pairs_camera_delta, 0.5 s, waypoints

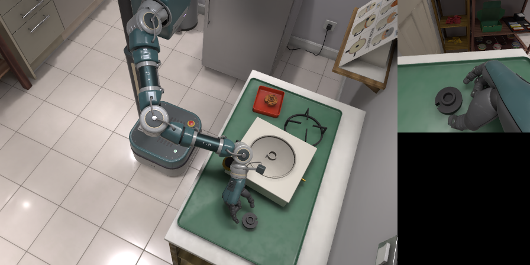R 164 288 1195, 42 78 46, -71 60 -37, 44, tips 15 6 125, 15 87 126, 6 43 74, -10 40 66, -21 39 60. Base. Camera 1216, 3 -52 -85

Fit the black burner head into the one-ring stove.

position x=+17 y=+28 z=+12 rotation rx=+0.0 ry=+0.1 rz=+0.3 grip=-1 thumb thumb_x=+0 thumb_y=+1 thumb_z=+0 index index_x=+0 index_y=-2 index_z=+0 middle middle_x=+0 middle_y=+0 middle_z=-1 ring ring_x=+0 ring_y=+0 ring_z=+0 little little_x=+0 little_y=+0 little_z=+0 | base forward=+0 left=+0 turn_left=+0.0
